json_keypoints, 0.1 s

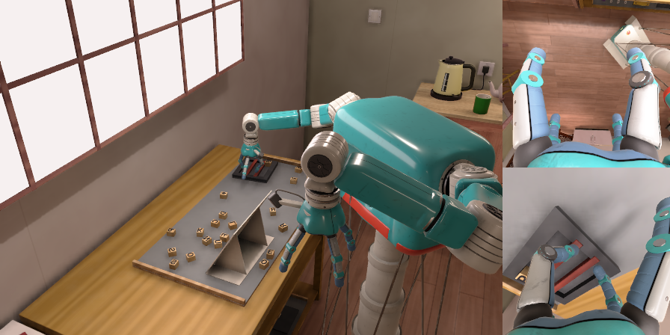R 186 -694 57, 1 -1 -100, 76 -65 1, 33, tips 0 -23 123, 96 0 108, 0 23 123, -96 0 108. L 464 318 462, 0 0 -100, 0 -100 0, 126, tips 0 73 123, 73 0 123, 0 -73 123, -73 0 123. Base. Camera 835 902 1043, -33 -81 -49, -92 39 -2
{"right": {"points": [184.1, -693.1, 177.3, 165.6, -676.6, 57.0, 205.9, -711.0, 57.8], "thumb": [0.0, -22.9, 123.2], "index": [96.3, 0.0, 107.7], "middle": [0.0, 23.4, 122.9], "ring": [-96.3, 0.0, 107.7]}, "left": {"points": [464.0, 318.4, 581.8, 464.0, 245.1, 461.9, 463.9, 391.2, 461.7], "thumb": [0.0, 72.7, 123.1], "index": [72.8, 0.0, 123.1], "middle": [0.0, -72.8, 123.1], "ring": [-72.8, 0.0, 123.1]}, "base": [0.0, 0.0, 0.000]}

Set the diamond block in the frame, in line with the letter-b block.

{"right": {"points": [236.8, -663.2, 180.1, 217.7, -646.2, 59.9, 258.3, -679.9, 60.2], "thumb": [0.0, -23.4, 123.5], "index": [98.4, 0.0, 105.8], "middle": [0.0, 23.3, 122.9], "ring": [-98.4, 0.0, 105.8]}, "left": {"points": [464.1, 318.5, 581.8, 463.9, 245.2, 462.0, 463.8, 391.3, 461.7]}}
